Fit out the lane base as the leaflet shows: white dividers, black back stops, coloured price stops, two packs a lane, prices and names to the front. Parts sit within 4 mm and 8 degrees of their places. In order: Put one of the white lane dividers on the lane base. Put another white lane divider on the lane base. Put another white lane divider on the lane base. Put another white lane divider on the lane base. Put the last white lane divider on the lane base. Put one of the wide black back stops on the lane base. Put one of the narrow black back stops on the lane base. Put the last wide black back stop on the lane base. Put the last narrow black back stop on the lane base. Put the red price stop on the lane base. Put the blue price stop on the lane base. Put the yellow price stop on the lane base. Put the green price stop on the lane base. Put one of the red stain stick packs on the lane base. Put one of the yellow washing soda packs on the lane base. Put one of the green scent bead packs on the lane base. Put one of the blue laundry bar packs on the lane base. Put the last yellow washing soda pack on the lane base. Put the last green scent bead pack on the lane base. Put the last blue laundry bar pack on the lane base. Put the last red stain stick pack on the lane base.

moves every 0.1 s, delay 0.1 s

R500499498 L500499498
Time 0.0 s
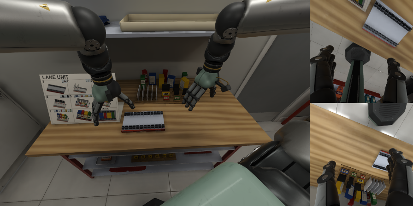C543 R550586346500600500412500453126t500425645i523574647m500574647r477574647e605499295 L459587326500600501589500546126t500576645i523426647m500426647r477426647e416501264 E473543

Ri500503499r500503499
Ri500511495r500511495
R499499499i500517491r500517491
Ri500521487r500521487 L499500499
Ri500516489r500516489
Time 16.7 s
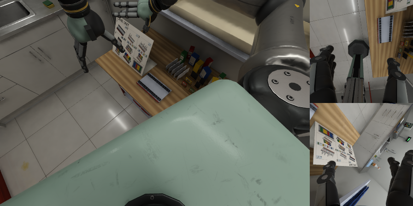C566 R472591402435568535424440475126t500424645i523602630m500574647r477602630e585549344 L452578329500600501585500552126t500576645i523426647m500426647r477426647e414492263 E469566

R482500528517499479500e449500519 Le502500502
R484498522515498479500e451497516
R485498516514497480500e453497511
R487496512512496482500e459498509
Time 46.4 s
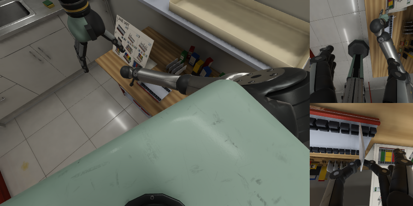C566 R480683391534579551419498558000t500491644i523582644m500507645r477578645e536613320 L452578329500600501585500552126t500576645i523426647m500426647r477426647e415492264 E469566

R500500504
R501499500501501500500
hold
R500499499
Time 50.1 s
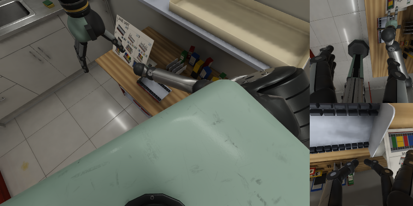C566 R499678389518583553421480558012t500484645i523602630m500514647r477598633e564619311 L452578329500600501585500552126t500576645i523426647m500426647r477426647e414492264 E469566

R554496501496499513500e531517451
R550498506494500511500i500501499e508517455
R549499510493501510500
R550500514492503509500
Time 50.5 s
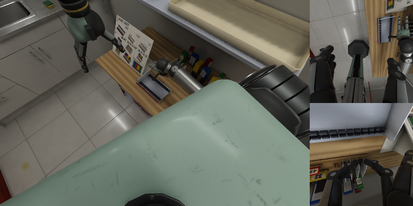C566 R520677392502589546425471559012t500484645i523601630m500514647r477598633e569627291 L452578329500600501585500552126t500576645i523426647m500426647r477426647e414492264 E469566

R553502517490504509500r500504496
R554502521489505509500
R552504523488505509500
R546503523489504508500
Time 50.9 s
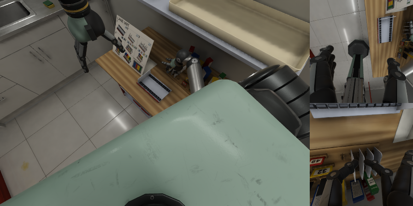C566 R543679400491595531433471568012t500484645i523601630m500514647r477598633e553629295 L452578329500600501585500552126t500576645i523426647m500426647r477426647e414492264 E469566

R538502520491503507500r500506494
R528502514493503505500
R518503508496502503500r500504496
R509502503498501501500r500504496
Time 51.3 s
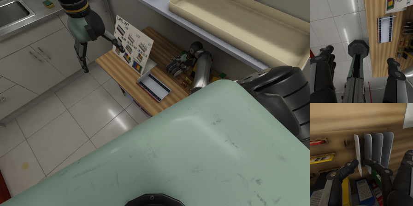C566 R555681406483596521438473574012t500484645i523601630m500514647r477599632e553622309 L452578329500600501585500552126t500576645i523426647m500426647r477426647e414492263 E469566

hold
R500498500r500504496
hold
hold
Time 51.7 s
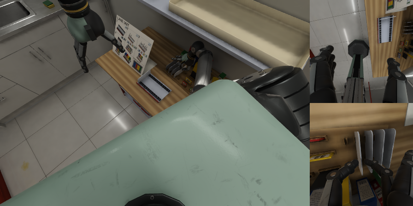C566 R556682407483596520438473574012t500484645i523601630m500514647r477598633e554621310 L452578329500600501585500552126t500576645i523426647m500426647r477426647e414492264 E469566

hold
Rr500504496
R500498498
hold
R499498498
Rr500504496
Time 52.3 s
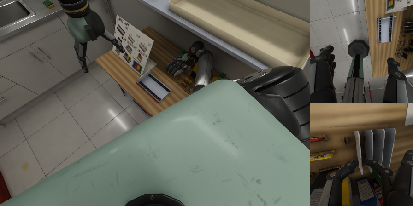C566 R556682407483596520438474574012t500484645i523601630m500514647r477598633e554621310 L452578329500600501585500552126t500576645i523426647m500426647r477426647e414492264 E469566

hold
R500500498
R499505498
R498510498r500504496
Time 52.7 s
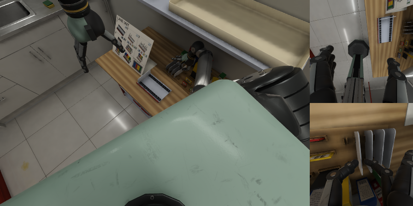C566 R556682407483596520438473574012t500484645i523601630m500514647r477598633e554622310 L452578329500600501585500552126t500576645i523426647m500426647r477426647e414492264 E469566

R498512498
R499511498t500502500m500498500r500505496
R498506499t500504500m500495500
R498500500t500504500
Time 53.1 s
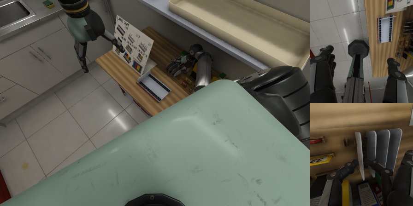C566 R555688406483597520438474574011t500485645i523601630m500513647r477599633e556622309 L452578329500600501585500552126t500576645i523426647m500426647r477426647e414492264 E469566

Rt500504500m500495500r500503497
R499498499t500504500m500495500
Rt500504500m500495500
Rt500502500m500499500
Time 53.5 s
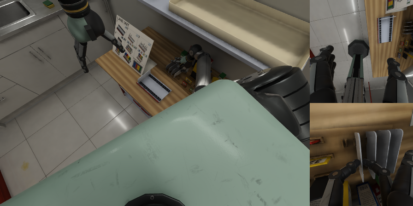C566 R555687407483596520438474574001t500489645i523601630m500508647r477600631e556621309 L452578329500600501585500552126t500576645i523426647m500426647r477426647e414492264 E469566

Rt500503499i500501499m500494497r500502498
R500497499t500507496i500498502m500487493r500499500
R500491499t500510495i500494505m500483491r500496503
R499486498i500492506m500485492r500494504
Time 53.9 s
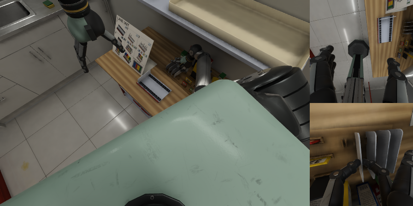C566 R555687407483596520438474574000t500490645i523600632m500506646r477597634e556621309 L452578329500600501585500552126t500576645i523426647m500426647r477426647e414492264 E469566

R495485495500500501500i500492506m500485493r500496503
R489487491i500493505r500498502
R478489484498500501500i500493504
R466492476497500501500i500494504r500500499
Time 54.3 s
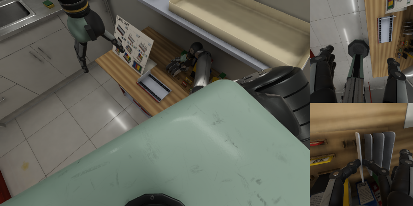C566 R552682405482596520439473574000t500491644i523591639m500506646r477589640e549623307 L452578329500600501585500552126t500576645i523426647m500426647r477426647e414492264 E469566

R458494471497500500500i500495503r500499500
R456495470497500498500i500495503r500497502
R454495471497499498500i500497502r500493504
R452495473497499498500
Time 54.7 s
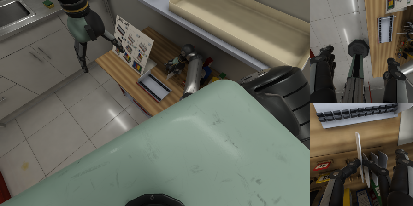C566 R534680393483597516438477575000t500490644i523584643m500506646r477588640e537627297 L452578329500600501585500552126t500576645i523426647m500426647r477426647e414492264 E469566

R451496477498498498500i500499500r500497501
R449497479499497498500i500500499r500498501
R448498485500496498500i500500499r500497501
R448500489500496498500i500497501
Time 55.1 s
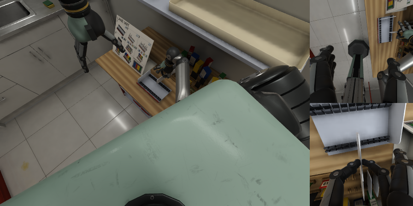C566 R512679384486598513435481574000t500491644i523583643m500506646r477582643e533629291 L452578329500600501585500552126t500576645i523426647m500426647r477426647e414492264 E469566

R455502495499497499500i500495502r500497501
R463503498499498499500
R475504500
R485504500500499500500
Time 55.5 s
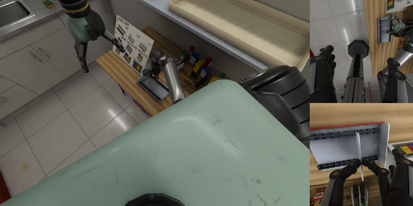C566 R494681382488599511432484571000t500491644i523579644m500506646r477579645e533627295 L452578329500600501585500552126t500576645i523426647m500426647r477426647e415492264 E469566

R493501499
hold
hold
hold
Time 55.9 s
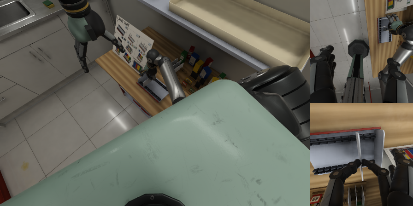C566 R492682382488599511431484571000t500491644i523578645m500506646r477578645e533627296 L452578329500600501585500552126t500576645i523426647m500426647r477426647e414492264 E469566

R500499499
R501500500
R503500500500499501500
R503501500
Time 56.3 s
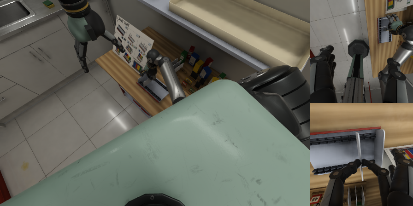C566 R492682383487599511431484570000t500491644i523578645m500506646r477578645e533627296 L452578329500600501585500552126t500576645i523426647m500426647r477426647e414492264 E469566

R501502499
R500503499
R500504499
R500504499
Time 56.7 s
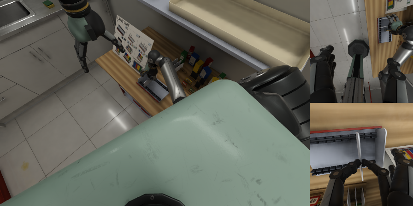C566 R492684383487599511431483570000t500491644i523578645m500506646r477578645e534627296 L452578329500600501585500552126t500576645i523426647m500426647r477426647e414492264 E469566

R500503498
R500503498
R499503498
R499503498
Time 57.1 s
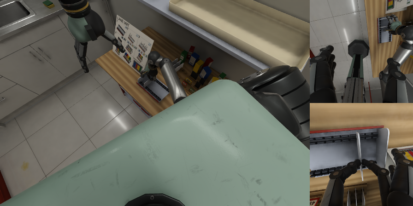C566 R492686383487599511431483570000t500491644i523578645m500506646r477578645e535627296 L452578329500600501585500552126t500576645i523426647m500426647r477426647e414492264 E469566

R500502498
R500501499
hold
hold
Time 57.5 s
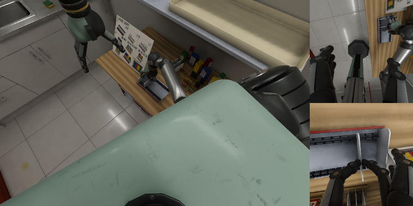C566 R492686383487599511431483570000t500491644i523578645m500506646r477578645e535627297 L452578329500600501585500552126t500576645i523426647m500426647r477426647e414492264 E469566

Rr500499500
Rt500504499m500493497
R500499499t500499500m500500501r500501500
Rm500501500r500501500
Rt500499500
Rt500499500m500500499
Rt500498500m500501500
R500498498t500494500i500503499m500505500r500503499
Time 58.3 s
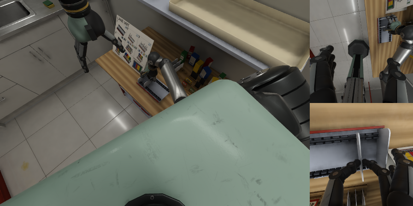C566 R492686383487599511431483570002t500489644i523578645m500508647r477579645e535627297 L452578329500600501585500552126t500576645i523426647m500426647r477426647e414492264 E469566

R500496498t500493500i500512494m500507499r500513493
R500491499t500495501i500514492m500505500r500515491
R500487499t500499500i500514492r500516489
R503485499501500500500i500513491r500512491
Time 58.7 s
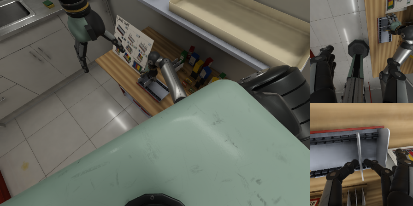C566 R493684383487599511431483570013t500483645i523589639m500514646r477591638e534627296 L452578329500600501585500552126t500576645i523426647m500426647r477426647e414492264 E469566

R509486498502500500500t500501500i500510492r500509493
R522490499504499500500
R535493502506500500500i500504496
R544497508506501499500i500502498
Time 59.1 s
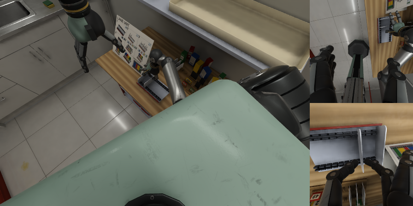C566 R499679383487598515430480569013t500484645i523598633m500515647r477601630e536629291 L452578329500600501585500552126t500576645i523426647m500426647r477426647e415492264 E469566

R547499515505501499500r500501499
R547500521504502498500
R545501524504503498500i500505495e526496519
R544501527504503498500e529494522
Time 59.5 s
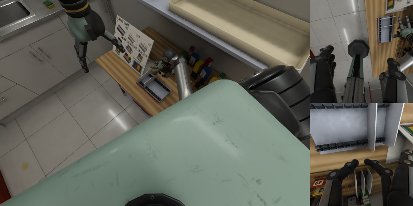C566 R519679391489597522432476569013t500484645i523597634m500515647r477602629e545629295 L452578329500600501585500552126t500576645i523426647m500426647r477426647e414493264 E469566

R544501528503503498500e528492521
R542501528503502498500
R540501527504502498500
R535501524503502498500
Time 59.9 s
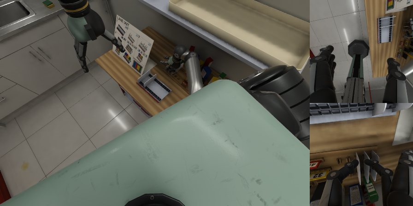C566 R538680404493596527434475570013t500484645i523598634m500515647r477602629e556625303 L452578329500600501585500552126t500576645i523426647m500426647r477426647e414492264 E469566

R528501520503502498500
R518501514
R511501508
R505500503
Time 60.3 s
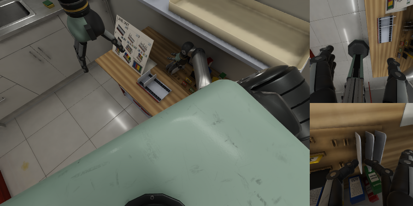C566 R549681412495595531435474571013t500484645i523598634m500515647r477602629e562621308 L452578329500600501585500552126t500576645i523426647m500426647r477426647e414492264 E469566

hold
R500499498
hold
hold
R499504499
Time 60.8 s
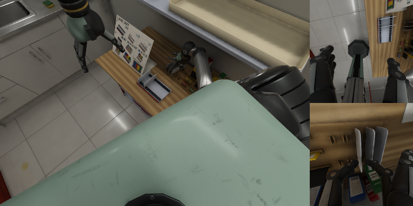C566 R550681413495595531435474571013t500484645i523598634m500515647r477602629e562621309 L452578329500600501585500552126t500576645i523426647m500426647r477426647e414492264 E469566

R499510499
R500513499
R500512499t500501500m500498500
R499506499t500504500m500495500
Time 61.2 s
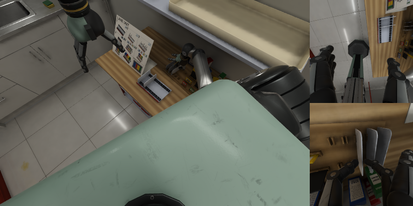C566 R550686413495595531435474571013t500484645i523598634m500515647r477602629e564621309 L452578329500600501585500552126t500576645i523426647m500426647r477426647e414492264 E469566

R498500500m500495500
Rt500504500m500494500
Rt500504500m500494500
Rt500504501m500494500
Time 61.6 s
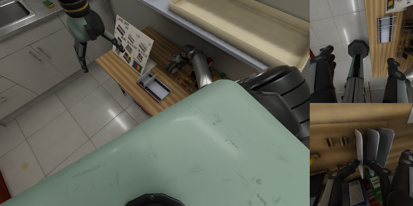C566 R549687413495595531435474571003t500488645i523598634m500509647r477602629e564620309 L452578329500600501585500552126t500576645i523426647m500426647r477426647e414492264 E469566

Rt500504500
Rt500503499i500504496m500494497r500499501
R500498499t500506496i500502499m500488493r500495504
R500493499t500509494i500498502m500483490r500494505
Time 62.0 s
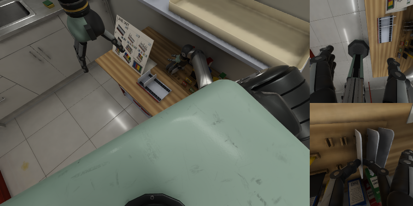C566 R549687413495595531435474571000t500490645i523598634m500507647r477602630e564620309 L452578329500600501585500552126t500576645i523426647m500426647r477426647e414492264 E469566

R499487499i500495504m500484492r500494505
R496485496t500510496i500493505r500494505
R493487493i500494504r500493505
R483490485500500499500i500496503r500493505
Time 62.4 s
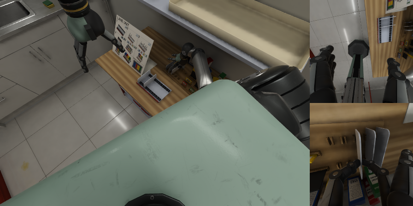C566 R549682413495595531435474571000t500490644i523592638m500505646r477595636e562621308 L452578329500600501585500552126t500576645i523426647m500426647r477426647e414492264 E469566

R473493478499499498500t500510496i500495503r500493504
R465496472498499498500i500495503r500493504
R462496469498499499500i500497502r500493504
R459496467498499499500i500497502r500493504
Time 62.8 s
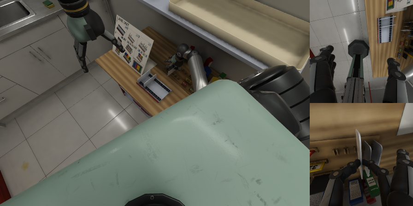C566 R536681403497596529433476571000t500490644i523586641m500506646r477586641e556626300 L452578329500600501585500552126t500576645i523426647m500426647r477426647e414492264 E469566

R459497467498498498500
R459497467498498498500i500499500r500496502
R461497468498499499500
R460498468498499499500i500500499r500498501
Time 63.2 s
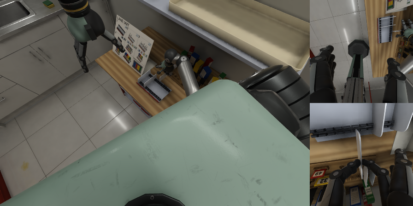C566 R519680389499596526431480570000t500490644i523584643m500506646r477580644e551630292 L452578329500600501585500552126t500576645i523426647m500426647r477426647e414492264 E469566

R461499468498498498500i500497501r500498501
R466500472i500495502
R473501479498499499500i500494503
R482502485
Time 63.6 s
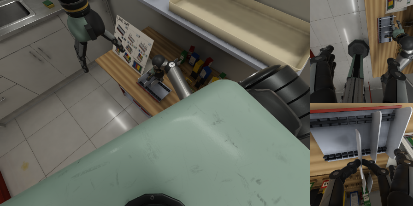C566 R504680377500597524429483569000t500490644i523581643m500506646r477578645e548631289 L452578329500600501585500552126t500576645i523426647m500426647r477426647e415492264 E469566

R488503490
R495502494
hold
hold
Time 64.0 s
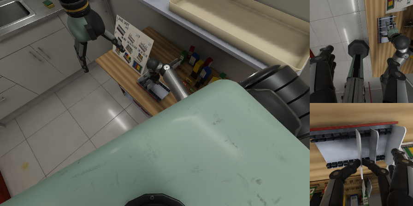C566 R499682374501597523429484569000t500490644i523578645m500506646r477578645e548631288 L452578329500600501585500552126t500576645i523426647m500426647r477426647e414492264 E469566

hold
R499499499500499500500
R499500500501499501500
R500502500502499501500
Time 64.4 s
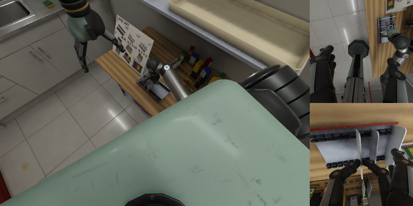C566 R499682374500597523429484568000t500490644i523578645m500506646r477578645e548631288 L452578329500600501585500552126t500576645i523426647m500426647r477426647e414492264 E469566

R501503499
R501503499
R500504499
R499504499
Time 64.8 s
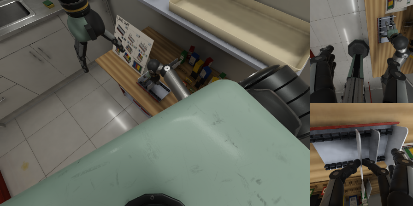C566 R499684374499597524428483568000t500490644i523578645m500506646r477578645e550631288 L452578329500600501585500552126t500576645i523426647m500426647r477426647e414492264 E469566

R499504499
R500503498
R500503498
R500503498
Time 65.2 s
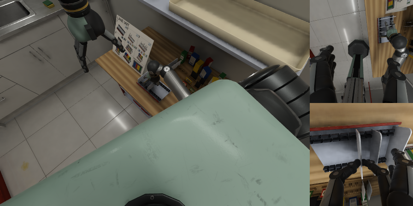C566 R499686374499597524428483568000t500490644i523578645m500506646r477578645e551631289 L452578329500600501585500552126t500576645i523426647m500426647r477426647e414492264 E469566

R500503499
R500502499
hold
hold
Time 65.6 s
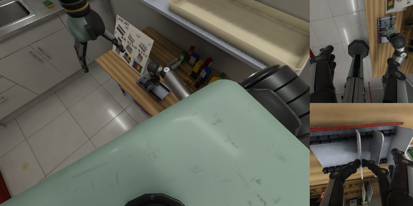C566 R499687374499597524428483568000t500490644i523578645m500506646r477578645e552630289 L452578329500600501585500552126t500576645i523426647m500426647r477426647e414492264 E469566

Rt500508497m500489495
R499498498t500503499m500496499
Rt500499500m500501500
hold
Rm500500499
Rt500499499m500500499
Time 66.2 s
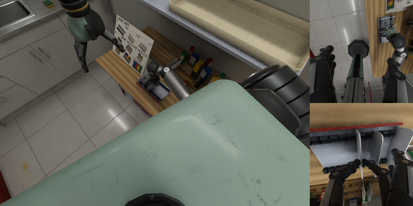C566 R499687374499597524428483568001t500489645i523578645m500508647r477578645e552630289 L452578329500600501585500552126t500576645i523426647m500426647r477426647e414492264 E469566

R500498499t500497500m500503500
R500497499t500493500i500508496m500507500r500508496
R500492499t500494500i500514492r500514492
R501487499t500497500i500517490r500514492
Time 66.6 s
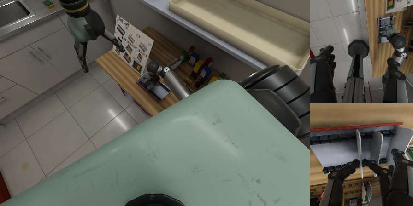C566 R499686374499597524428483568009t500485645i523581643m500512647r477582644e551631289 L452578329500600501585500552126t500576645i523426647m500426647r477426647e414492264 E469566

R502485501t500500501i500513491r500513491
R505486504t500501500i500511492r500511491
R514490513501500501500t500501500i500508494r500509493
R523496521501501501500r500506495
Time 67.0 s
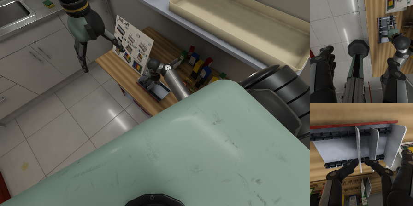C566 R501681376499597525428482567014t500483645i523598633m500515647r477598633e548631288 L452578329500600501585500552126t500576645i523426647m500426647r477426647e414492264 E469566

R531498529501502501500i500502498
R535498534502502501500i500501499
R537499536502502501500r500503497
R536499535502502501500i500503497r500504496
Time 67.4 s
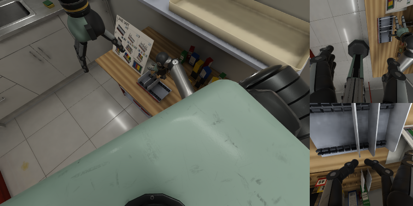C566 R514680389498596526430480569013t500484645i523600631m500515647r477599632e551629295 L452578329500600501585500552126t500576645i523426647m500426647r477426647e414492264 E469566

R536499535502502501500r500504496
R536499535502502501500
R536499535502501501500
R536499534502501501500
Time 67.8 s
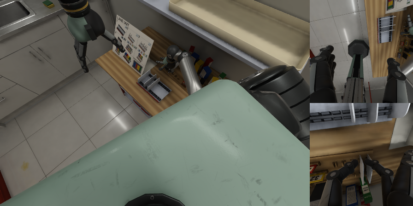C566 R530680405497596529433477570013t500484645i523601631m500515647r477599632e555624306 L452578329500600501585500552126t500576645i523426647m500426647r477426647e414492264 E469566

R530499528502502501500
R524499522502502501500
R516500515
R511500509
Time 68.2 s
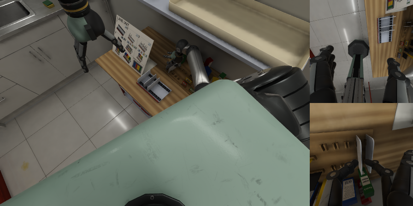C566 R543680417496595531435474571013t500484645i523601631m500515647r477599632e559618314 L452578329500600501585500552126t500576645i523426647m500426647r477426647e414492263 E469566

R504500503501500500500
hold
R500499498
hold
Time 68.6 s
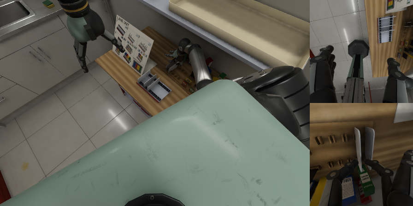C566 R545681419496595531435474571013t500484645i523601631m500515647r477599632e560617315 L452578329500600501585500552126t500576645i523426647m500426647r477426647e414492264 E469566

R500499498
R499505498
R498510499
R499512499
